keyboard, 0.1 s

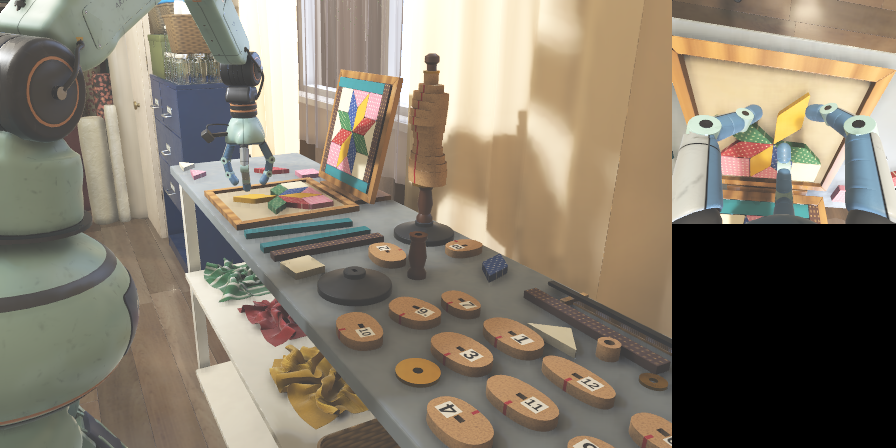R -205 334 1249, 0 100 0, -6 0 100, 57, tips 0 -36 146, 32 18 146, -31 18 147. Base. Camera 394, 0 33 94, 100 1 0

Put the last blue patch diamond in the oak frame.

> a4 r18 s18
